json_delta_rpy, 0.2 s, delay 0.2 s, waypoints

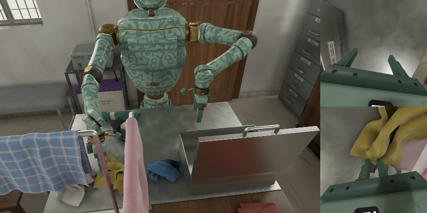R 707 -235 19, 26 0 -96, 89 38 24, 20. L 483 206 98, 9 -8 -99, -100 0 -9, 90. Base. Camera 1322 26 769, -81 0 -59, 2 100 -3

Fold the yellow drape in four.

{"right": {"position": {"x": -0.6, "y": -0.9, "z": -1.7}, "grip": 0.15}, "base": {"forward": 0.2, "left": 0.0, "turn_left": 0.0}}
